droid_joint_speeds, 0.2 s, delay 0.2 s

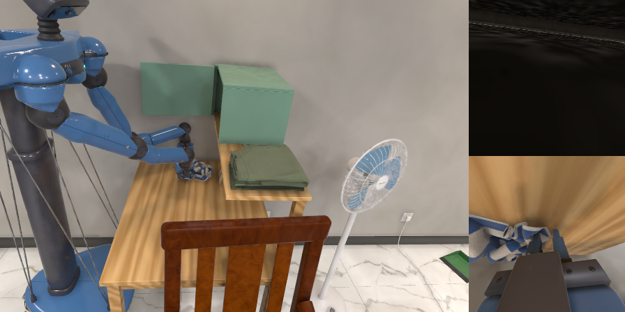R joints -44 47 25 31 -60 98, 466 299 25, -13 49 -86, -92 -37 -7, 25. L joints 32 16 82 2 -96 55, 481 453 20, 5 0 -100, 100 -6 5, 32. Torso joints 657. Base. Camera 528 -1119 932, 14 87 -47, 99 -10 10

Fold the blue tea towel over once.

[0.00, 0.09, -0.21, 0.04, 0.10, -0.07, 0.73, -0.01, 0.00, -0.03, 0.00, 0.03, 0.00, 0.66, 0.000, 0.000, 0.000, 0.00]
